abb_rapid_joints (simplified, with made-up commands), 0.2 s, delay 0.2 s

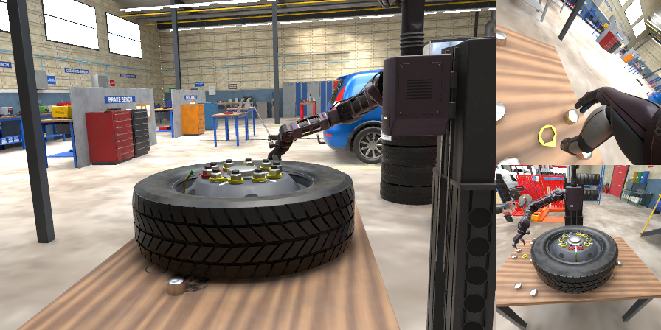R joints 45 64 -61 74 38 -59 76, 510 -500 128, 0 0 -100, 59 -81 0, 54, tips 13 6 104, 20 73 105, 6 73 105, -9 34 55, -18 33 50. Torso joints 696. Base. Camera 328 1260 463, 17 -97 -17, -99 -16 -3
MoveAbsJ [45.5,64.1,-60.7,73.5,38.2,-59.2,76.0], v10, fine, tool0;
g_MoveTo 54.0;
Set_thumb [12.6,6.1,104.5];
Set_index [20.3,72.7,105.5];
Set_middle [5.8,72.6,105.2];
Set_ring [-8.7,34.3,55.0];
Set_little [-18.2,33.0,50.1];
Set_torso [696.3];
Set_base [0.0,0.0,0.0];

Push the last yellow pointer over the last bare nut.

MoveAbsJ [42.7,54.9,-61.0,59.6,32.6,-54.7,81.2], v300, fine, tool0;
g_MoveTo 54.2;
Set_thumb [12.8,6.0,104.5];
Set_index [20.2,72.9,105.5];
Set_middle [5.8,72.8,105.2];
Set_ring [-8.8,34.2,54.4];
Set_little [-17.5,33.1,49.4];
